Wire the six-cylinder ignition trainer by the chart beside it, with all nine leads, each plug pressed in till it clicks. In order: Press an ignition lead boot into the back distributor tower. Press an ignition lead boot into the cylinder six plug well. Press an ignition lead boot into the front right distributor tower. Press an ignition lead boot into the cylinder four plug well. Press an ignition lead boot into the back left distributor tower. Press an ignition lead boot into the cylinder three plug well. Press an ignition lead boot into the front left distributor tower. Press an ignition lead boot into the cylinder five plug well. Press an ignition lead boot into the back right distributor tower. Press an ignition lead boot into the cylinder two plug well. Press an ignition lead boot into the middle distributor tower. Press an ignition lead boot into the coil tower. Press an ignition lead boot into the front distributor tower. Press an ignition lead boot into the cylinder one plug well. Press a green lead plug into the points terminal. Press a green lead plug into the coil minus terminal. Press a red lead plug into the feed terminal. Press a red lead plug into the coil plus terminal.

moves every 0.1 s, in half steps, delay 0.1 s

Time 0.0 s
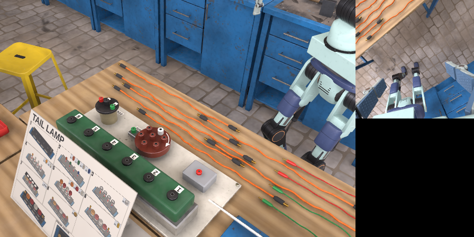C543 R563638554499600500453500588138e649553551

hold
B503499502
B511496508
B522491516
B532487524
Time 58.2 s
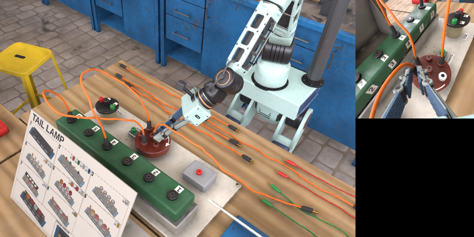C543 R489696441429570491492505600014e582588495

R500516500
R500512500
hold
hold
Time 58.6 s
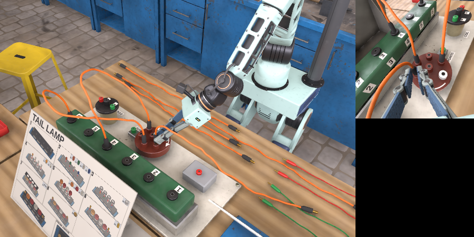C543 R489698441429570491492505600014e582589494

hold
R500514500e493504495
R500524500
R500528500
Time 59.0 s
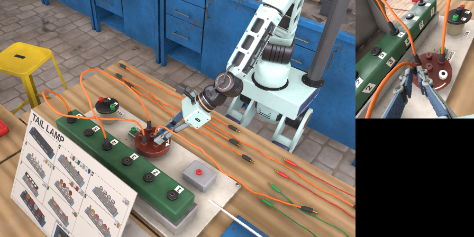C543 R489699441429570491492505600014e582589493

R500528500
R500524500
R500520500
R500508500
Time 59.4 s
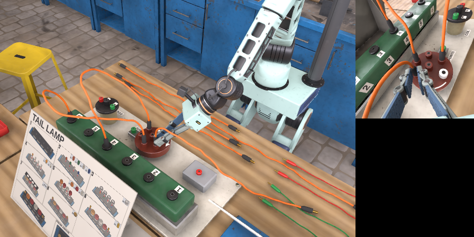C543 R489700441428568491492505600014e582590491

R500498500
R500496500
hold
hold
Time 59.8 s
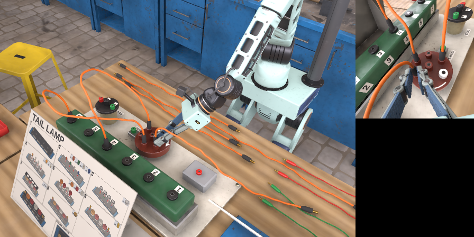C543 R489700441429570491492504600014e581590492

R502496500500500500514
R502496500500500500507
hold
hold
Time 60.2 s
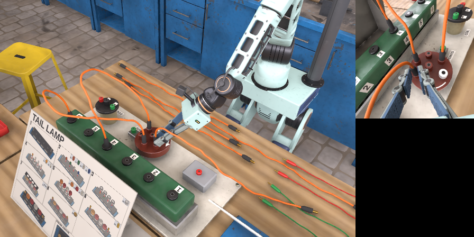C543 R489700441429570491492504600021e581590493

R502498500
R516484501
R536468500500502498500
R562450493500504488500
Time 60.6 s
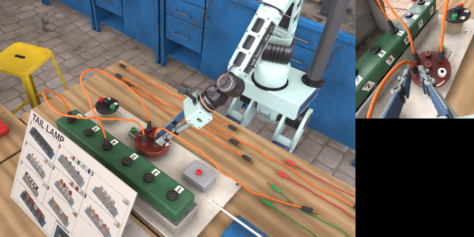C543 R492697441429570491492504600021e582589494

R580444484503508474500
R588448471502510464500
R593460460502512456500
R594474452501512451500
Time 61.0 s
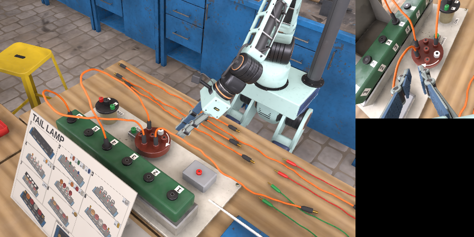C543 R512685436448585496500504600021e585584505

R595484448501512451500
R597496446501512451500
R597506444499512451500
R593514448497512451500
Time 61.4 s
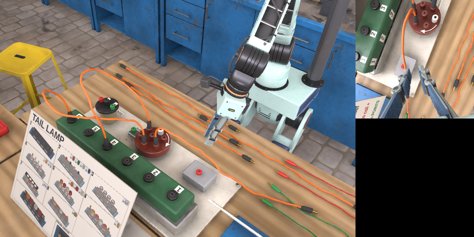C543 R530683426476597500509503600021e583586502

R588518451494512452500
R590524451492512452500
R588530451492512452500
R590534451492514452500
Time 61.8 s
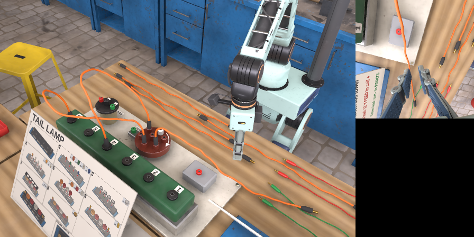C543 R550687415510599496518502598021e578590494

R588538451490514454500
R588542453488512453500
R583546454486512453500
R579552457486512453500
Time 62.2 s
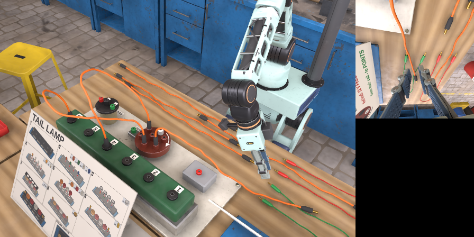C543 R569695405543590488527500596021e571595488

R574558462485512457500
R556560471488510467500
R536554482492508478500
R516534493494506489500
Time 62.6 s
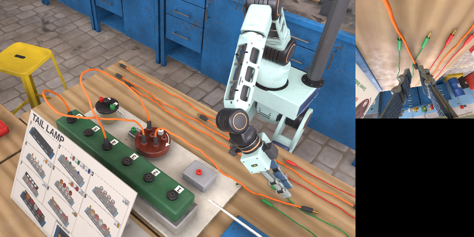C543 R584708398565572476534500594021e560605480

R506514499
hold
R498500500500500500500
hold
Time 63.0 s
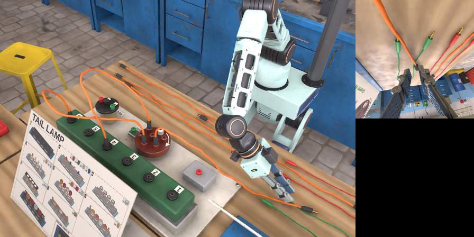C543 R585710397566571475535501594021e559606480

R502502500
R524504492
R550508483500498500500
R563516479
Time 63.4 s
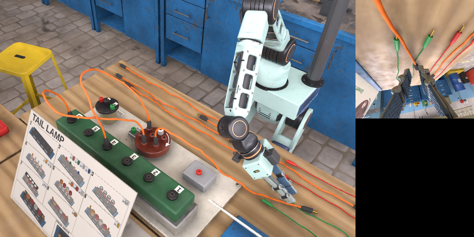C543 R590711396566571475535501594021e560606479

R558522480500498500500
R541528487
R524532492
R509526497
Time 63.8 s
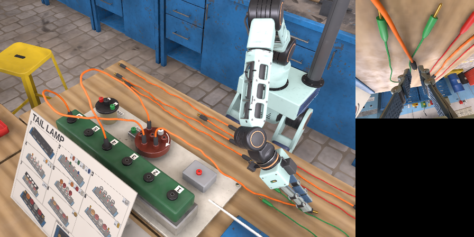C543 R599717393567571476534500594021e562609474

R502518500
R500510500
hold
R500500500
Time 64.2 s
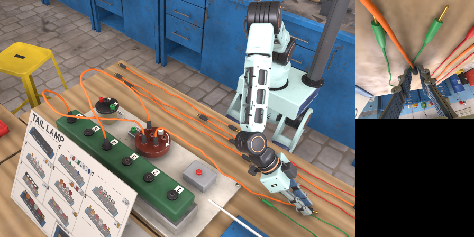C543 R599719392566571476534501594021e561611473

hold
R500500500500500500479
hold
hold
hold
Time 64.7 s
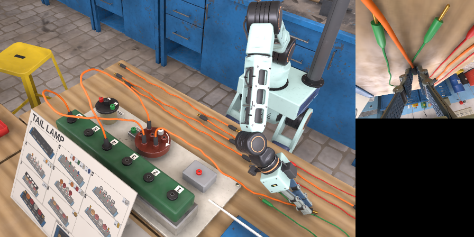C543 R599719392567571476534501594014e561611473

R498496500
R496464501501500504500
R487428502504500509500
R460410507508502522500
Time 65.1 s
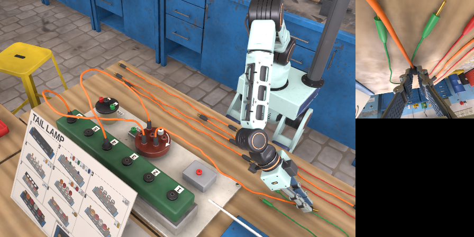C543 R598712393564573476534501594014e565606476

R427414509512502533500
R404424511514502537500
R398442514516502535500
R392452513516502537500
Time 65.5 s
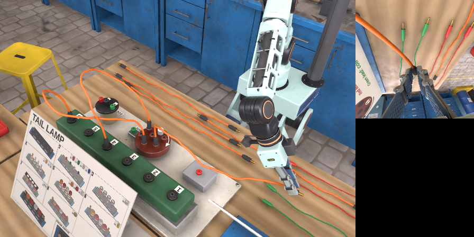C543 R580695395543588483536501593013e574597483

R386456514515502539500
R381458515515502539500
R379462515517502540500
R383466516518502538500
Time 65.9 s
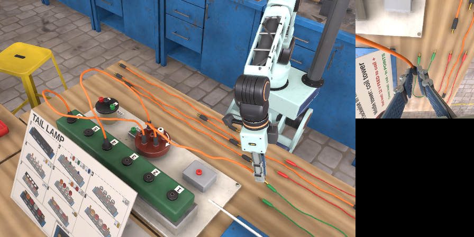C543 R558687398520598491537501593013e576596483

R386468514516502537500
R383468516516502537500
R379468515517502540500
R377474515517502540500
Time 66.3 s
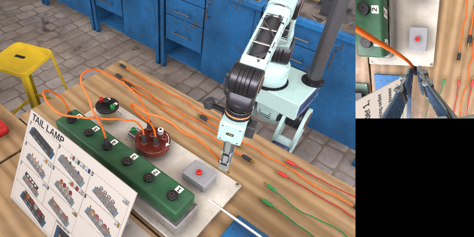C543 R529678402489599504539500592013e576601477

R379478515515502539500
R377480516515502539500
R379482515518502538500
R377490515518502538500
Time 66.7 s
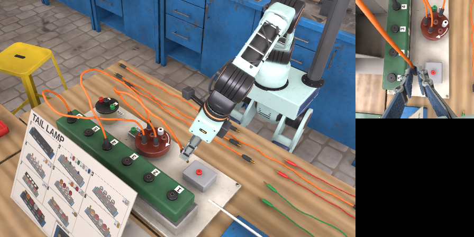C543 R507674405466593515541501591013e574606472

R375498516517502540500
R374512520517502540500
R380526521518502538500
R407540520511500526500
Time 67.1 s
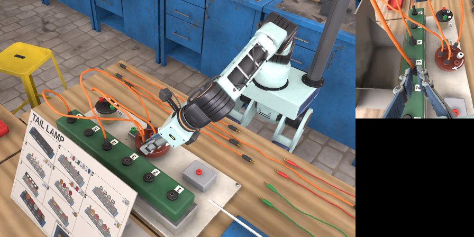C543 R480674409443577527543500590013e569617464

R442544516
R472530511501498504500
hold
R500504498
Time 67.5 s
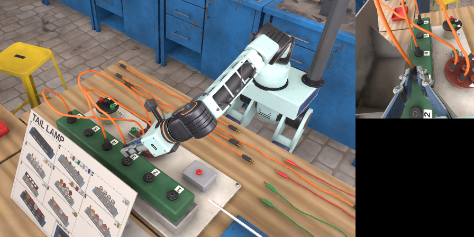C543 R469681412436571530543501590013e566623461

hold
hold
hold
R500512500
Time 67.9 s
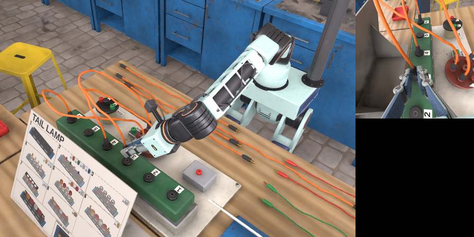C543 R469681411436571530543501590013e566624460

R500522500502500500500
R500520500
R502512500
R502512500
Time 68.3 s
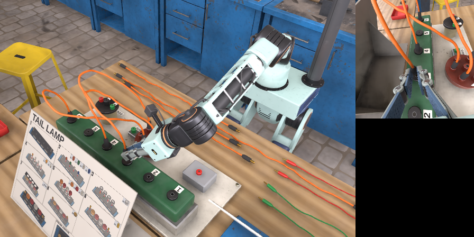C543 R469685411436570531543500590013e566625460

R500516500
hold
R498506500
hold
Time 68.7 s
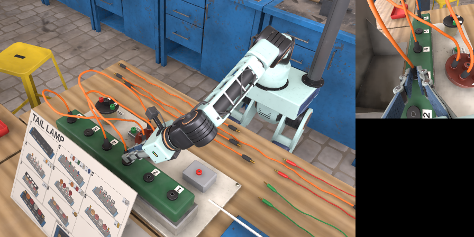C543 R469687411436570531543500590013e566625459

hold
R498516500
R500528500
R500530500
R500530500
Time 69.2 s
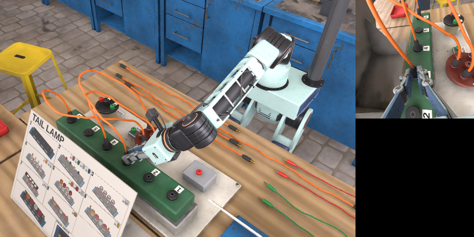C543 R469688411435570531543500590013e566626459

R498528500
R498520500
R498510500
R498500500
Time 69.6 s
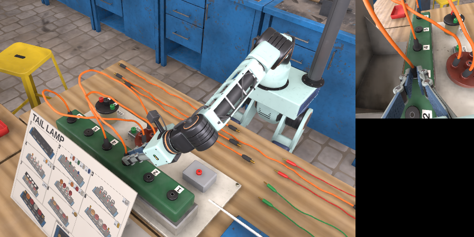C543 R469689411435569531543501590013e566626458

R500496500
hold
hold
R500498500500500500515
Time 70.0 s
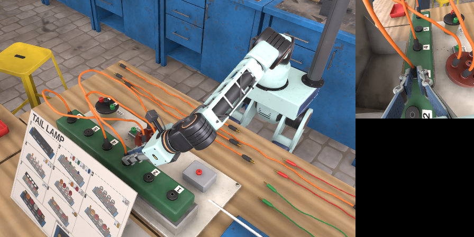C543 R469689411436570531543500590013e566626459

R500498500500500500508
R500498500
hold
R509490496
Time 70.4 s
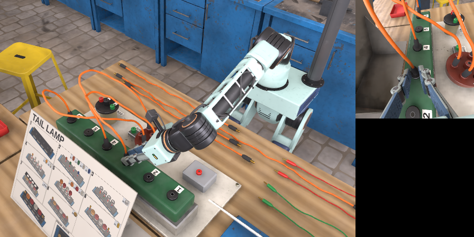C543 R469689411436570531543500590022e566626459

R524474488
R550460491497502493500
R577456502489504480500
R589464522484506467500
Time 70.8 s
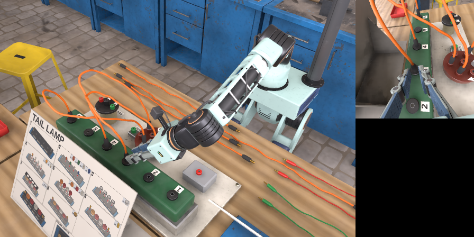C543 R475684410437572530543500590022e569623460

R592482543479508458500e501414573
R590502555476510453500
R587512560474510453500
R587518560474510453500
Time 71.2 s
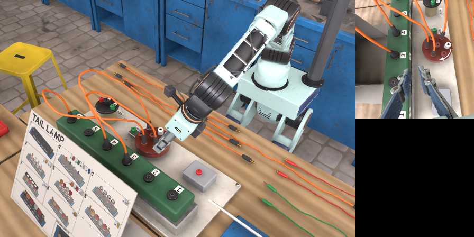C543 R494680418461590521548500588022e571605474

R586524562472510452500
R584528562472510452500
R584532562472508452500
R581534559472508454500
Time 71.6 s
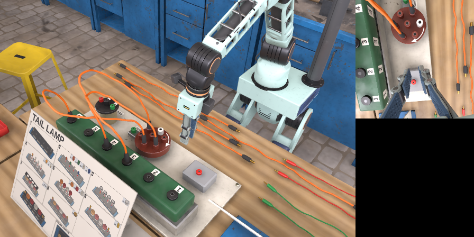C543 R513685431495600502554501584022e571592493

R579536559471510456500
R579540559469510456500
R579544557469508456500
R578552555467508456500
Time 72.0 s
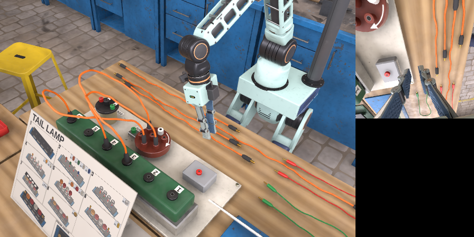C543 R532694445529593477559501580022e571586509

R577562546467510456500
R563564532472508462500
R541560511482506476500
R520542500490504486500
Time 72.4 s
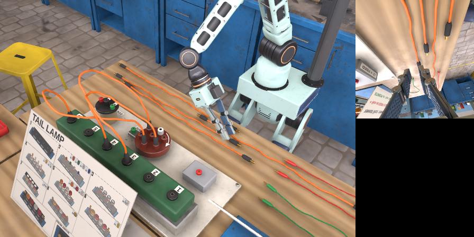C543 R546705453550576458564501577022e564588511

R508520499
hold
hold
R500500500
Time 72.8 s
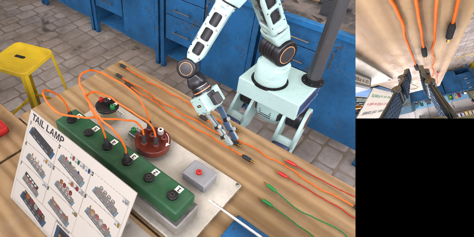C543 R548710453554571454565500576022e558591509

R512504490
R533508473
R550516460
R550520458
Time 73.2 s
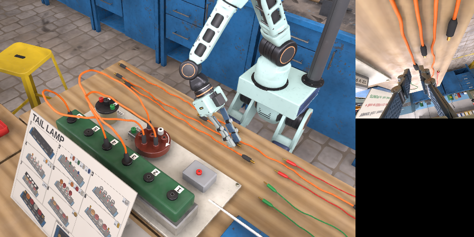C543 R553712449554571454565500576022e559591507

R541526467
R526532480
R512530492
R502522498
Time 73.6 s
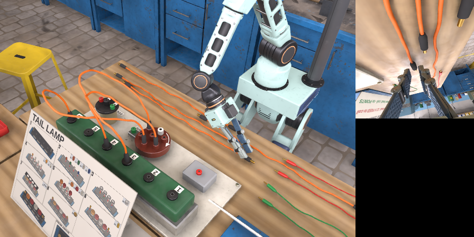C543 R561718443554571454565500576022e557594503

R500512500
hold
R500502500
hold
